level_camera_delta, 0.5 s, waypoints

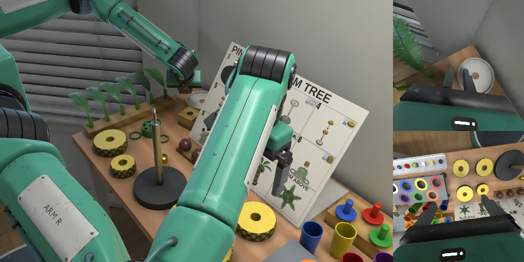R 106 484 503, 0 100 0, -65 0 76, 110. L -36 672 1095, 1 79 61, 100 0 -2, 22. Camera 727, 0 61 79, 100 0 0

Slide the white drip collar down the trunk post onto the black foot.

R500500500500500500500 L502512507501502499500
